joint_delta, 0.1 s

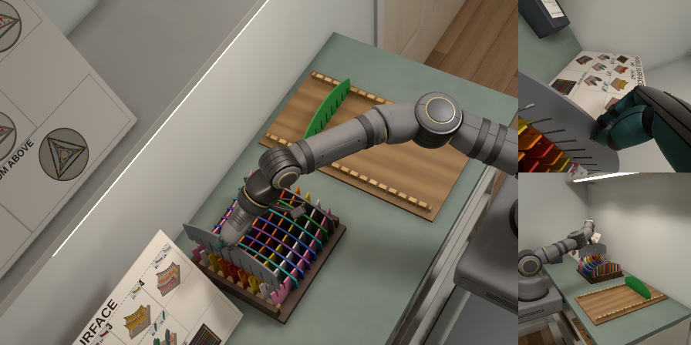R joints 0 75 87 59 -73 48 -28, 563 402 216, 33 7 -94, 14 98 12, 0, tips 12 32 104, 18 43 106, 3 46 105. Torso joints 582. Base. Camera 9 821 1453, 40 -39 -83, -82 -55 -14

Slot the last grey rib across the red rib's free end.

R506511486516493479508501t504513496i499496498m500498499 B500500500
